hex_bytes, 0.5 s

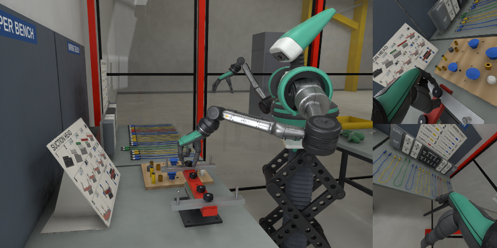R 240 159 1815, 0 100 0, -98 0 18, 96, tips 15 -12 123, 21 106 124, 4 106 125, -13 107 122, -28 104 102. L 10 352 993, -1 100 0, 95 1 -30, 16, tips 10 -25 124, 20 -69 126, 6 -43 70, -10 -41 62, -22 -40 56. Base. Camera 463, 0 20 98, 100 -1 0

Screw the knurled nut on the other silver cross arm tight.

800800800800800800000800800800800800800800800800800800800800800800800800800800800800FFF7F472F7DF8128C57DA800800800800800800800800800800800800
